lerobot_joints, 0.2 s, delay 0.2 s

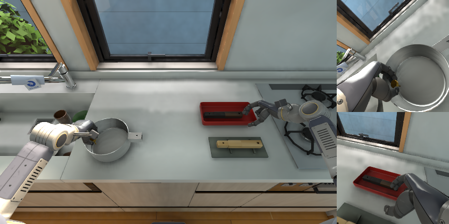R joints 70 53 -72 67 84 -57 -8, 560 -354 86, 0 50 -87, 100 -2 -1, 52, tips 15 13 124, 23 80 126, 7 80 125, -10 40 64, -22 39 58. L joints 88 46 -95 104 34 -61 20, 467 318 63, 0 0 -100, -100 -2 0, 17, tips 15 -30 124, 24 -62 125, 7 -62 125, -10 -43 56, -22 -42 50. Torso joints 664. Base. Camera 110 0 670, 64 0 -77, 0 -100 0
{"right_j1.pos": 69.5, "right_j2.pos": 53.2, "right_j3.pos": -72.0, "right_j4.pos": 66.9, "right_j5.pos": 84.0, "right_j6.pos": -57.0, "right_j7.pos": -7.9, "right_grip.pos": 54, "right_thumb_x.pos": 15.4, "right_thumb_y.pos": 12.9, "right_thumb_z.pos": 124.2, "right_index_x.pos": 23.5, "right_index_y.pos": 79.9, "right_index_z.pos": 125.5, "right_middle_x.pos": 6.7, "right_middle_y.pos": 80.3, "right_middle_z.pos": 125.5, "right_ring_x.pos": -9.8, "right_ring_y.pos": 40.2, "right_ring_z.pos": 64.1, "right_little_x.pos": -21.6, "right_little_y.pos": 38.7, "right_little_z.pos": 58.3, "left_j1.pos": 87.5, "left_j2.pos": 46.0, "left_j3.pos": -95.5, "left_j4.pos": 103.9, "left_j5.pos": 34.0, "left_j6.pos": -60.6, "left_j7.pos": 19.8, "left_grip.pos": 17, "left_thumb_x.pos": 15.2, "left_thumb_y.pos": -30.4, "left_thumb_z.pos": 123.9, "left_index_x.pos": 23.7, "left_index_y.pos": -61.5, "left_index_z.pos": 124.6, "left_middle_x.pos": 6.6, "left_middle_y.pos": -62.5, "left_middle_z.pos": 125.2, "left_ring_x.pos": -10.0, "left_ring_y.pos": -42.7, "left_ring_z.pos": 55.9, "left_little_x.pos": -21.7, "left_little_y.pos": -41.6, "left_little_z.pos": 50.5, "t1.pos": 663.9, "forward.pos": 0.0, "left.pos": 0.0, "turn_left.pos": 0.0}

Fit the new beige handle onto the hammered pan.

{"right_j1.pos": 87.6, "right_j2.pos": 47.0, "right_j3.pos": -76.6, "right_j4.pos": 79.0, "right_j5.pos": 82.5, "right_j6.pos": -63.1, "right_j7.pos": -13.3, "right_grip.pos": 55, "right_thumb_x.pos": 15.5, "right_thumb_y.pos": 12.6, "right_thumb_z.pos": 124.2, "right_index_x.pos": 23.4, "right_index_y.pos": 79.4, "right_index_z.pos": 125.0, "right_middle_x.pos": 6.7, "right_middle_y.pos": 80.5, "right_middle_z.pos": 125.5, "right_ring_x.pos": -9.8, "right_ring_y.pos": 40.2, "right_ring_z.pos": 66.1, "right_little_x.pos": -21.5, "right_little_y.pos": 38.9, "right_little_z.pos": 59.2, "left_j1.pos": 87.4, "left_j2.pos": 45.9, "left_j3.pos": -95.5, "left_j4.pos": 103.6, "left_j5.pos": 33.9, "left_j6.pos": -60.4, "left_j7.pos": 19.9, "left_grip.pos": 2, "left_thumb_x.pos": 15.7, "left_thumb_y.pos": -42.9, "left_thumb_z.pos": 120.6, "left_index_x.pos": 22.6, "left_index_y.pos": -56.7, "left_index_z.pos": 122.7, "left_middle_x.pos": 6.3, "left_middle_y.pos": -54.8, "left_middle_z.pos": 122.2, "left_ring_x.pos": -10.4, "left_ring_y.pos": -42.2, "left_ring_z.pos": 55.7, "left_little_x.pos": -21.0, "left_little_y.pos": -40.9, "left_little_z.pos": 51.0, "t1.pos": 665.0, "forward.pos": -0.1, "left.pos": 0.1, "turn_left.pos": 0.0}
